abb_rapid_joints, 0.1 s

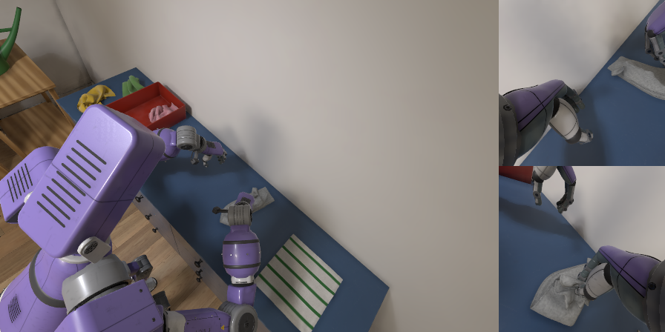R joints 78 31 -57 106 44 -73 25, 531 -26 71, 0 0 -100, 82 58 0, 0, tips 14 36 125, 21 51 126, 4 52 125, -13 47 122. L joints 59 36 -22 112 36 -89 22, 544 200 103, 0 0 -100, -98 17 0, 46, tips 15 -17 124, 21 -77 125, 4 -77 125, -13 -78 122. Torso joints 419. Base. Camera 218 -275 1000, 42 36 -83, 81 -57 16
T_ROB_R: MoveAbsJ [77.9,30.5,-57.3,105.6,44.0,-73.4,25.3], vmax, fine, tool0;
T_ROB_R: g_MoveTo 0.3;
T_ROB_R: Set_thumb [13.9,36.4,124.8];
T_ROB_R: Set_index [21.0,51.3,125.7];
T_ROB_R: Set_middle [4.4,52.1,125.5];
T_ROB_R: Set_ring [-12.7,47.3,121.6];
T_ROB_L: MoveAbsJ [59.1,35.5,-22.1,112.1,35.7,-89.0,22.1], vmax, fine, tool0;
T_ROB_L: g_MoveTo 45.6;
T_ROB_L: Set_thumb [15.2,-16.6,124.3];
T_ROB_L: Set_index [21.1,-77.1,125.2];
T_ROB_L: Set_middle [4.2,-77.3,124.9];
T_ROB_L: Set_ring [-12.6,-77.7,121.6];
Set_torso [419.5];
Set_base [0.0,0.0,0.0];

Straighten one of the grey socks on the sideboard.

T_ROB_R: MoveAbsJ [77.7,28.5,-57.8,102.8,41.8,-72.8,26.6], vmax, fine, tool0;
T_ROB_R: g_MoveTo 0.0;
T_ROB_R: Set_thumb [19.6,73.5,105.4];
T_ROB_R: Set_index [19.0,30.1,115.0];
T_ROB_R: Set_middle [4.9,40.6,119.4];
T_ROB_R: Set_ring [-12.7,47.1,121.6];
T_ROB_L: g_MoveTo 46.0;
T_ROB_L: Set_thumb [15.4,-15.8,124.1];
